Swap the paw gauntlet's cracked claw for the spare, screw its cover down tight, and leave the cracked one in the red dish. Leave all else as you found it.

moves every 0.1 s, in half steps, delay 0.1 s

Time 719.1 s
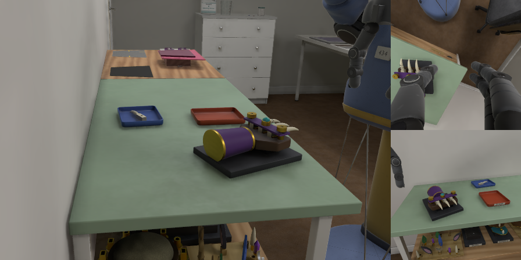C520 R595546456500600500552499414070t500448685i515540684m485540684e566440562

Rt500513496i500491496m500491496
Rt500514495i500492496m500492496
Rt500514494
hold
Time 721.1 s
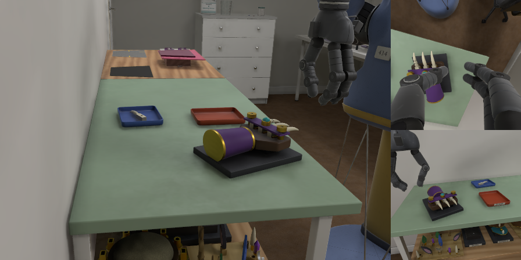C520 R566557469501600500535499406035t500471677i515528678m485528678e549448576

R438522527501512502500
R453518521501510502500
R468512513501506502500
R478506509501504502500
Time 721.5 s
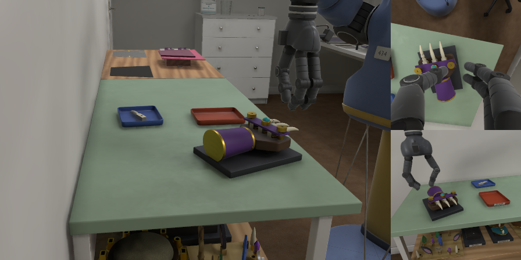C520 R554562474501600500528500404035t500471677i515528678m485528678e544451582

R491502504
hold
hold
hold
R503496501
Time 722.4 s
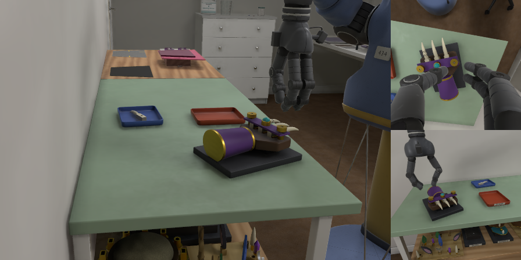C520 R553562475500600500527500404035t500471677i515528678m485528678e544451582

R500522506
R498538512
R499548513e478528505
R500550511e480528499
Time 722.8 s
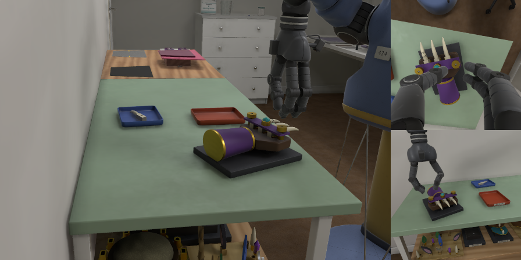C520 R552570477500600500527500404035t500471677i515528678m485528678e540455583

R502542506e484526498
R503530503e488522496
R504518500e492514497
R502508499
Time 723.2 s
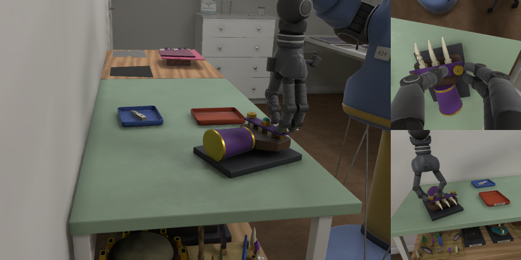C520 R552577478500600500527500404035t500471677i515528678m485528678e538459582

hold
R502498499
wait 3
R502500499
R502504499
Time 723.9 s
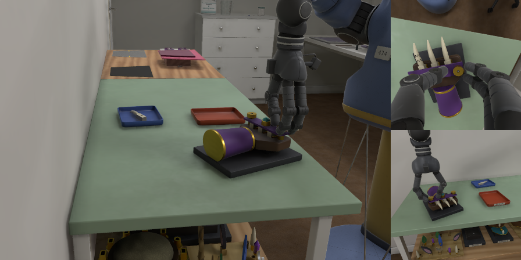C520 R552578478500600500527500404035t500471677i515528678m485528678e538459582

R502508499
R502498499
Rt500499500
hold
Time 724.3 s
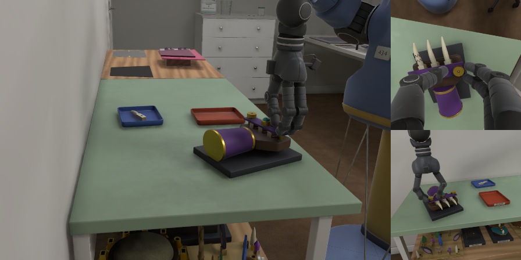C520 R552578478500600500527501404035t500471677i515528678m485528678e538459582

hold
hold
hold
R506496500500504500500
R509496501500510500500
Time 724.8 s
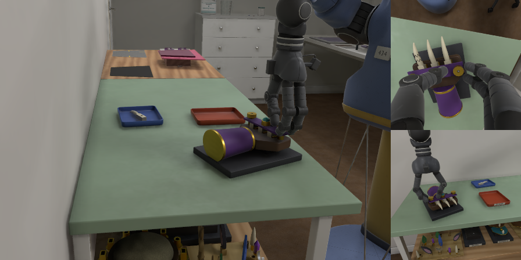C520 R552578478500600500527500404035t500470677i515528678m485528678e538459582

R506496500500526500500
R504496498500542500500
R504496498500560500500e487520501
R504498500500576500500e499504498
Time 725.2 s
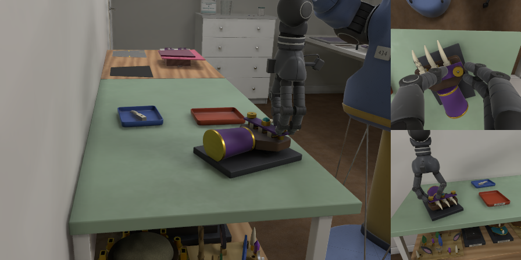C520 R553578478500600500503500400035t500470677i515528678m485528678e536462582

R506498500501584502500e505494496
R506498500501586502500
R504500498500584500500e487524499
R504500498500578500500
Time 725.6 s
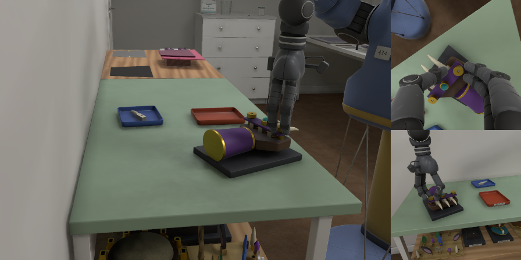C520 R553578478500600500445500416036t500470677i515528678m485528678e536463582

R504498498500550500500
R504498498
hold
R504496498501500502500
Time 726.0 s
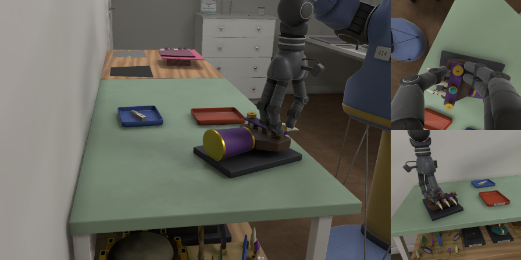C520 R553578478501600500423501436036t500470677i515528678m485528678e534465582

hold
R502498499
hold
hold
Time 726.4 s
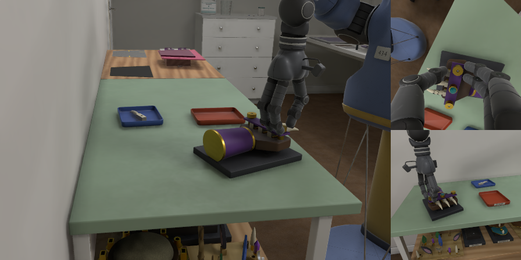C520 R553578478500600500423500437036t500470677i515528678m485528678e535465582

R506498498t500505500i500494500m500494500
R507498497500498500500
Rt500505500i500494500m500494500
R504498498500498500500t500505500i500494499m500494499
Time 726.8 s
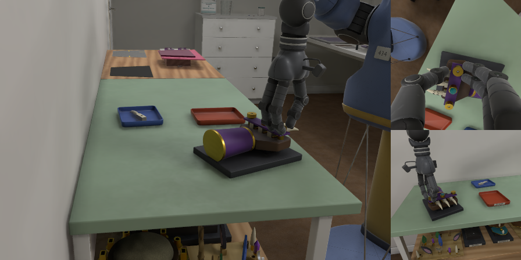C520 R554578477500600500423500436026t500475676i515523678m485523678e535465581

R502498499500494500500t500505500i500494499m500494499
R502498499500490500500t500505500i500494500m500499500
R503498501500476500500t500505500i500499500
R503498501500458500500t500505500i500501500e505488502
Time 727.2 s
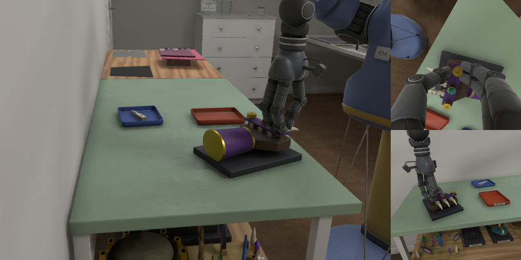C520 R553578477500600500430500429017t500480677i515519679m485520678e535465582

R503498501500432500500t500505500
R501498502500410500500t500502499i500495499m500497499e515474500
R498498501500400500500t500506497i500491498m500492498
R498498501500398500500t500512495i500487496m500487496e519472499
